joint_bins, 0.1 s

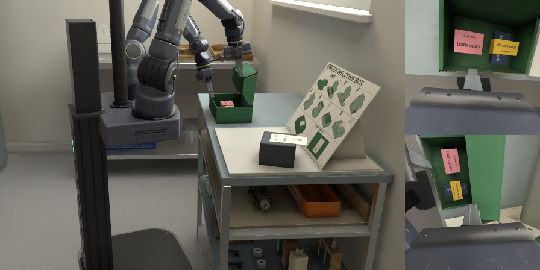R joints -50 36 -26 96 -14 53 -38, 469 -29 203, 20 -6 -98, 94 -27 21, 0. L joints -1 29 11 126 -43 20 34, 396 107 81, 19 -23 -95, -26 -95 18, 0. Torso joints 583. Base. Camera -332 -1600 554, 35 87 -34, 93 -37 2

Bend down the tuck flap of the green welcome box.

124 123 128 128 127 134 130 0 129 125 131 128 131 132 125 0 128 128 128 128
